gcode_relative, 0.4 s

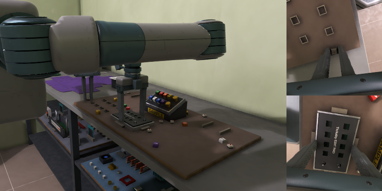R 485 3 45, 0 0 -100, 100 0 0, 94. L 464 379 33, 0 0 -100, -99 17 0, 22. Base. Camera -46 -742 397, 59 75 -28, 79 -61 3

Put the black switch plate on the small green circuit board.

T1 G91 G1 X0.1 Y-0.3 Z-0.8 A-0.1 B0.1 C0.0 S109.2
T2 G91 G1 X-0.1 Y-0.4 Z0.0 A0.0 B0.0 C0.0 S18.2
